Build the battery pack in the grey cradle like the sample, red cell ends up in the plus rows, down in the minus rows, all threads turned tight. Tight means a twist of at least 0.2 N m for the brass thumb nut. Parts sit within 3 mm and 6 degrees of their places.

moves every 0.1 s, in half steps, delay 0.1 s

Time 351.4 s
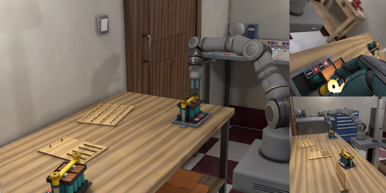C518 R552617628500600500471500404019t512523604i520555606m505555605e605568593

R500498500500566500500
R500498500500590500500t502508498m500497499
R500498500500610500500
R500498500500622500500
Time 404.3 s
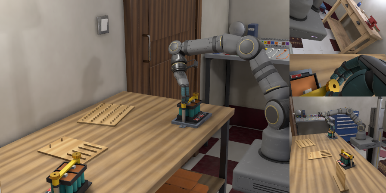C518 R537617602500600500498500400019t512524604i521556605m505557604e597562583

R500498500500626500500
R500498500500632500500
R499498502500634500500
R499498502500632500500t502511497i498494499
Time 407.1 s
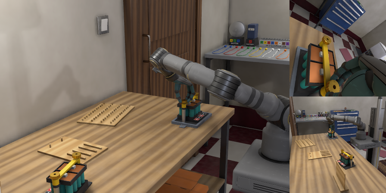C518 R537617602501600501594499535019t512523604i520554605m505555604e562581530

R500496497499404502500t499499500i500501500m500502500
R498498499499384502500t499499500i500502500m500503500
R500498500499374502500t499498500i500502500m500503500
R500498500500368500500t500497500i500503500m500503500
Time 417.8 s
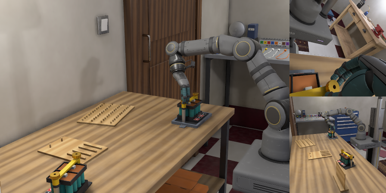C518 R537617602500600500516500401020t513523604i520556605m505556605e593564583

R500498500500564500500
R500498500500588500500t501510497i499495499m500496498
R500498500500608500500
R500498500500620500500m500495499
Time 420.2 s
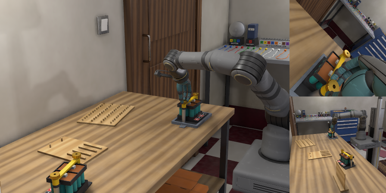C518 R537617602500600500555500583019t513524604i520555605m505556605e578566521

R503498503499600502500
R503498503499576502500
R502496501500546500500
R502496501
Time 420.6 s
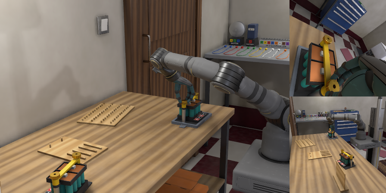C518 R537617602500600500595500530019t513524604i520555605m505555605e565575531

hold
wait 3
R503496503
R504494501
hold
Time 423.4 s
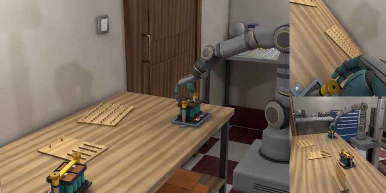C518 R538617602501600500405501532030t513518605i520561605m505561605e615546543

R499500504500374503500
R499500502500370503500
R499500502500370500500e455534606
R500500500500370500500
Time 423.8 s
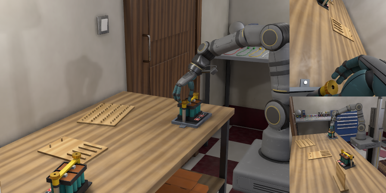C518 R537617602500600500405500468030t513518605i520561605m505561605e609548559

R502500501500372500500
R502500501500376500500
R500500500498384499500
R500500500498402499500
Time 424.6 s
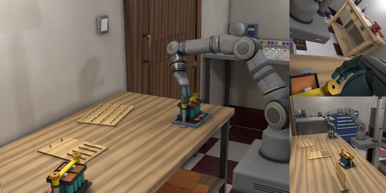C518 R537617602500600500512500401030t513518605i520561605m505561605e593563581

hold
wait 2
R500500500
R500502500
hold
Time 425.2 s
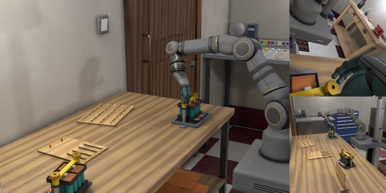C518 R537617602500600500517500401030t513518605i520561605m505561605e592563581

R500502500
hold
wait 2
Rt500506500i500495500m500495500
hold
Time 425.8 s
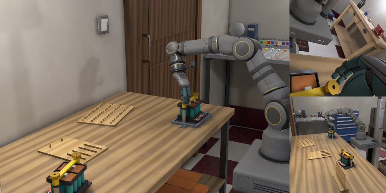C518 R537617602500600500517500401030t513518605i520561605m505561605e592563581

Ri500495500m500495500
Rt500502500i499500500m500500499
Rt500506498i499499499m500499499
Rt501511497i499496499m500496499
Rt501513496i499495498m500495498
hold
R498498499500508500500t501513497i500494499m500494498
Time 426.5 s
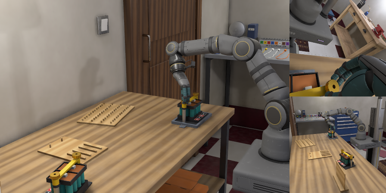C518 R537617602500600500517500401020t513523604i519556605m505556605e592563581

R498498499500524500500
R500498500500550500500
R500498500500578500500t501513496
R500498500500602500500
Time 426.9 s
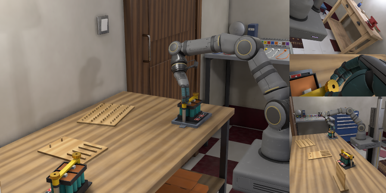C518 R537617602500600500504500400020t513523605i520555605m506555605e594561580

R500498500500618500500
R500498500500626500500
R500498500500630500500
R500498500500630500500
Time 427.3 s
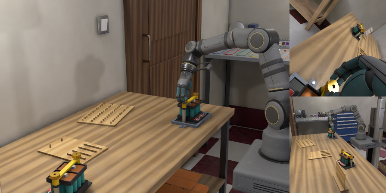C518 R537617602500600500434500425019t512523604i521555605m506555605e603553571

R500498500500630500500
R500498500502628501500
R500498500502628501500
R500498500502620501500t504513496
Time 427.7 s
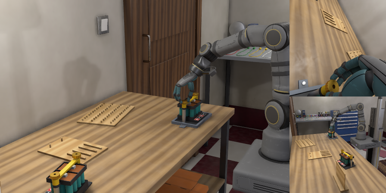C518 R537617602501600500400501494019t512524604i521555605m505555605e611547553

R499498502500610500500
R499498502500598500500
R499498502500590500500e488506450
R497498500502588501500
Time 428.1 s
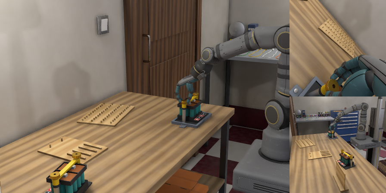C518 R538617602500600499414501551019t513524604i521556605m505556605e616546540

R497498500500594500500
R497498500500604500500e443514456
R497496503500616500500e422522456
R497496503502626501500
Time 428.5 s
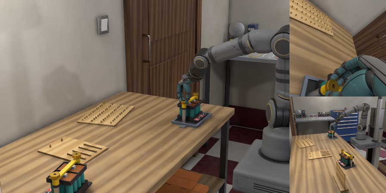C518 R537617602500600500461501592019t513524604i521556605m505556605e610548532

R497498503502630501500t502512497i498494498
R499500502500630500500
R500502500499630502500
R502500501499628502500
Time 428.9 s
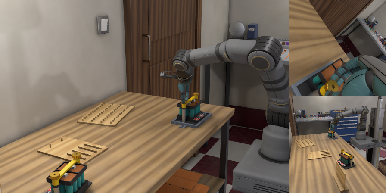C518 R537617602500600500537499593019t513524604i520555605m505555605e590556525

R502500501499624502500
R502500501498612499500
R502500501498592499500
R502500501500562500500
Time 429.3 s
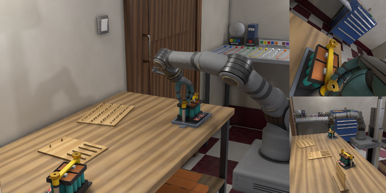C518 R537617602500600501586500551019t514524604i520556605m505555605e570569529

R502498501499532502500
R502498501499512502500
hold
hold
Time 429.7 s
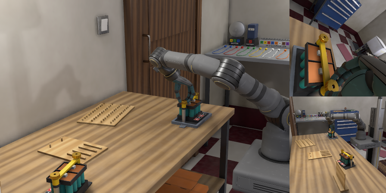C518 R537617602500600500597500525019t514524604i520555605m505555605e565573535

hold
hold
R503498503
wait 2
R503498503500484500500t500506499i500497500m500497499
R503500503500462500500t500501500i500501500m500501500
R503500503500432500500t500499500e544460456
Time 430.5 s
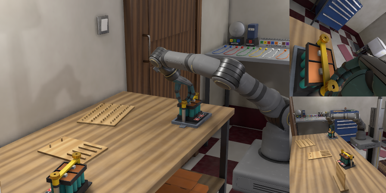C518 R537617602500600500595500530020t514523605i520555605m505555605e566573535

R503500503500408500500t500499500i500502500m500502500
R502498501500388500500t500499500i500503500m500502500
R502498501500376500500t499499499i500503500m500503500e614426461
R502498501502370501500t499498499m500503500
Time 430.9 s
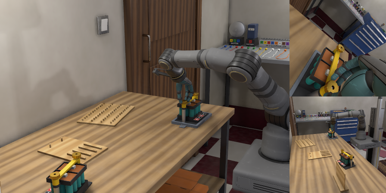C518 R537617602500600500565500576025t514520605i520558605m505557605e575565526

R502498501502368501500
R500500500502368501500t500499500
R497504500501370498500t500499500i500501500m500501500
R497506500501378498500
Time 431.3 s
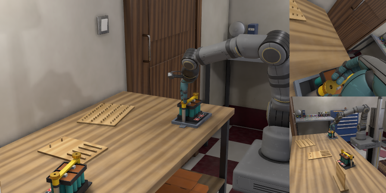C518 R538616602499600500491500600028t513519604i520559605m505560605e599552527

R497504500501388498500t499499500i500501500m500501500
R499500502500406500500i500501500
R500498503502426501500
R500498506502454501500
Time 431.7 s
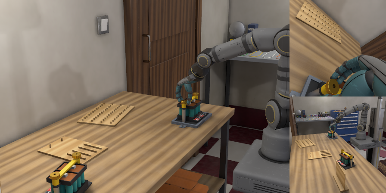C518 R537617602500600500437500578030t513518604i520560605m505561605e613547536

hold
hold
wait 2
Rt500504500i500496500m500496500
hold
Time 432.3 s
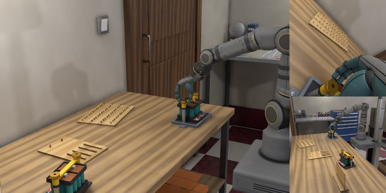C518 R537617602500600500423499563031t513518604i520561605m505561605e615547538

Rt500504500i500496500m500496500
Rt500504500i500496500m500496500
hold
Rt500502500i500499500m500499500
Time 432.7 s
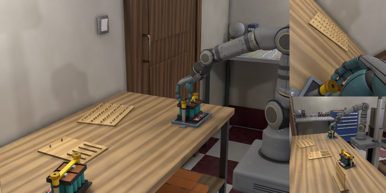C518 R537617602500600500423499563022t513522604i520557605m505556605e615547538

R500500500t501507498i499497499m500498499
Rt501512497i499495498m500496498
R500500500500508500500i499494498
R499500502500522500500t501512497i499493498m500494498
R499500502498540499500
R499500502498560499500e476504473
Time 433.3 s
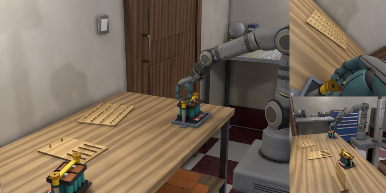C518 R537617602500600500426500567019t512524604i520556605m506555605e615547538

R500498500500576500500
R500500500500590500500
R499500502500598500500e445510484
R500498503502604501500
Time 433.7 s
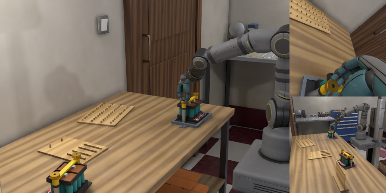C518 R537617602501600500466500594019t512524604i520556605m506555605e610548533

R500496503502608501500e405530472
R500498503502614501500
R499500502499616502500
R499502502499618502500
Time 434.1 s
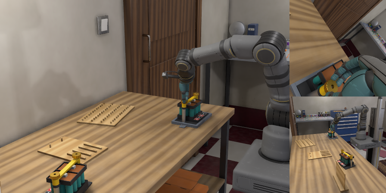C518 R537617602500600501531499595019t512523604i520556605m506554605e595552529

R500502503499616502500
R500500503499610502500e403566540
R500500503497598500500t503513497
R502500501497580500500
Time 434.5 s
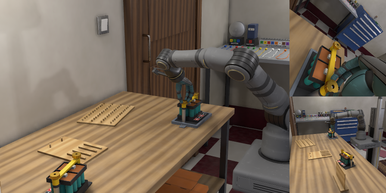C518 R537617602500600501580500560019t512523604i520555605m506554605e575565530

R502500501500554500500
R502498501500528500500
hold
hold
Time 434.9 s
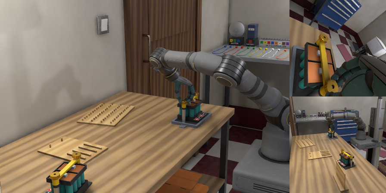C518 R537617602501600500597499525019t512523604i520555605m506554604e567571536

hold
R500500503500482503500t503510497i500496499m499497499
R500500503500462503500t501503499i500499500m500499500
R500498503499432502500t500499500i500501500m500501500e546460460
R500498503500410500500t499499500i500501500
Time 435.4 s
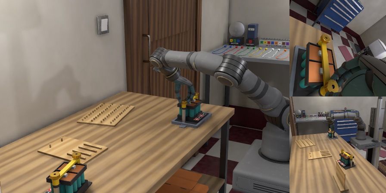C518 R537617602500600500594500533020t513522604i520555605m505554604e568570535

R499498502500390500500t499498500i500502500m500502500
R500498500502378501500t500498500i500503500m500502500e614424473
R502498501500372500500t500497500i500503500m500504500
R500498503500370500500
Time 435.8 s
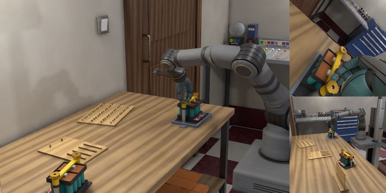C518 R537617602500600500559500581024t512520604i520558605m505557605e582559527

R499502502500372500500t500498500e633444539
R497506500500376500500m500502500
R498506499500384500500i500501500
R497502500500394500500
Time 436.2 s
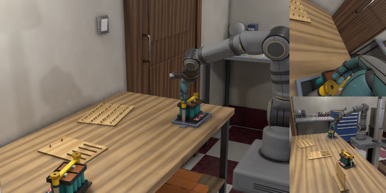C518 R537617602500600499485501599029t512518604i520560605m505560605e605548533

R499498502502404501500t501500500
R500498503502410501500
R502498504502414501500
R502498504502414501500
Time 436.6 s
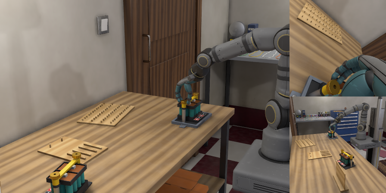C518 R537617602500600499436501577030t512518604i520560605m505561605e615547537

R499498504500406500500
R500498503500396500500
R499498504500388500500
R500498503502386501500
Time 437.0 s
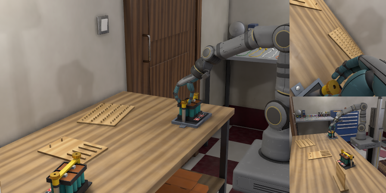C518 R537617602501600499403501525030t513518604i520561605m505561605e615546546

R499500502502398501500
R499500502502418501500
R500500503500450500500
hold
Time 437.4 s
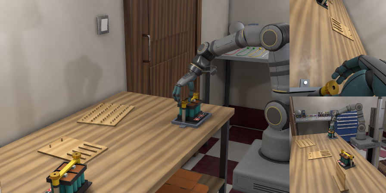C518 R537617602500600500405500469030t513518604i520561605m505561605e609548557

R500500500500494500500
hold
R500500500
Rt500502500i500499500m500499500
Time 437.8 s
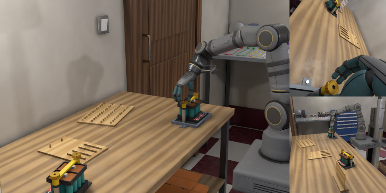C518 R537617602500600500411500454030t513518604i520561605m505561605e608548560

Rt500505500i500496500m500496500
hold
Rt500505500i500496500m500496500
Ri500496500m500496500
Rt500505499i500499500m500498500
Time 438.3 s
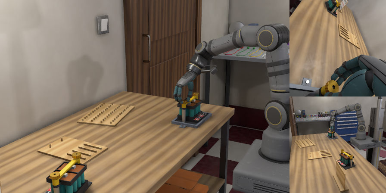C518 R537617602500600500411500455023t513522605i520557605m505557605e608548559

Rt501512496i499496499m500496498
Rt501518494i499494498m500493497
hold
R499500502500512500500t501517495i499492498m499491497
R499500502500526500500
R498500499500550500500
R500498500500570500500
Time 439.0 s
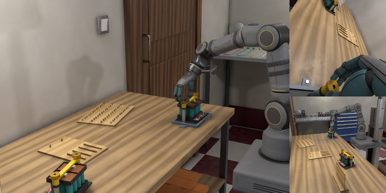C518 R537617602500600500408500460018t513524604i520555605m505555604e608548558

R499498502500588500500
R499500502500598500500
R499500502500598500500
R499500502500592500500
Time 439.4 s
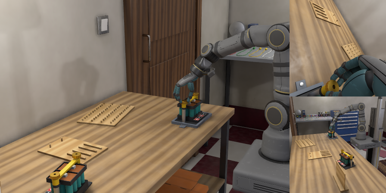C518 R537617602501600500400501507018t512524604i520555605m504555605e614546549

R499498502499582502500e507500453
R499498502500574503500
R499500502502566501500
R499500502500556500500
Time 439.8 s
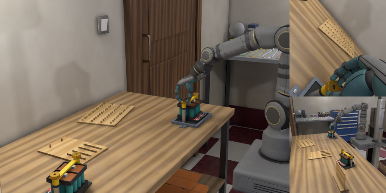C518 R537617602500600500417500555018t512524604i520555605m504555605e616546540

R500498503500538500500
hold
R500498503500508500500t505516495m501493497
Rt505515495i498494498
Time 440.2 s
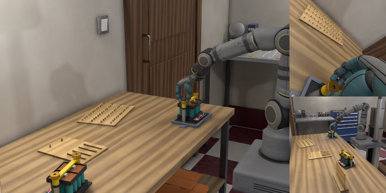C518 R537617602500600501433500575018t510524604i520554605m505555605e614547537

hold
hold
R500500503499488502500t504512497i499495499m499494498
R499502502499472502500t502505499i500498499m500498499
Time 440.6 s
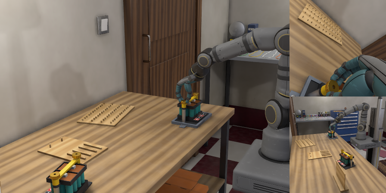C518 R537617602500600501434500575018t511524604i520555605m506556605e614547537

R499502502500454500500t500499500i500501500m500501500
R499502502500442500500i500501500
R500500500500434500500t499499500i500502500m500502500
R502500501500430500500t499498500i500502500m500502500
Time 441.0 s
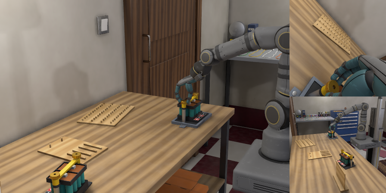C518 R537617602500600500416500555022t512522604i520556605m506557605e616546540

R500500503500434500500t499497500i500504500m500504500
R500500503500444500500i500503500
R499500502500464500500t500497500m500501500
R500500500500482500500t501498500m500501500
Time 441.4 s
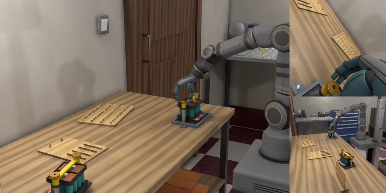C518 R537617602500600500402500520028t511519604i520560605m506561605e615546546

Ri500501500
hold
Rt501499500
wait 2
R499502502
hold
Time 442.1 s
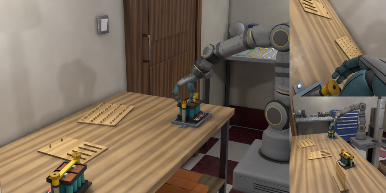C518 R537617602500600500401500516031t512517604i520561605m506561605e615546547

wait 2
Rt500503500i500498500m500498500
Rt500505500i500496500m500496500
hold
Rt500504500i500496500m500496500
